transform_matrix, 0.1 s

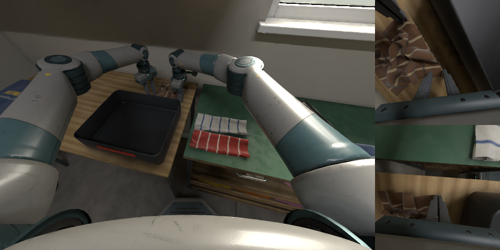R 751 44 13, 2 -1 -100, -95 31 -2, 3. L 794 235 23, 2 -1 -100, -81 59 -2, 35. Base. Head 0 52. Camera 131 1 552, 61 0 -79, 0 -100 0
right matrix: -0.307 -0.951 0.021 0.751 -0.952 0.307 -0.012 0.044 0.005 -0.023 -1.000 0.013; gripper: 0.003
left matrix: -0.588 -0.809 0.017 0.794 -0.809 0.588 -0.013 0.235 0.000 -0.022 -1.000 0.023; gripper: 0.035
base: 0.000 0.000 0.000
head: 0.001 0.908

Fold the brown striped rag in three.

right matrix: -0.307 -0.951 0.020 0.752 -0.952 0.307 -0.011 0.044 0.005 -0.022 -1.000 0.009; gripper: 0.005
left matrix: -0.599 -0.801 0.018 0.795 -0.801 0.598 -0.011 0.235 -0.002 -0.021 -1.000 0.022
head: 0.004 0.907
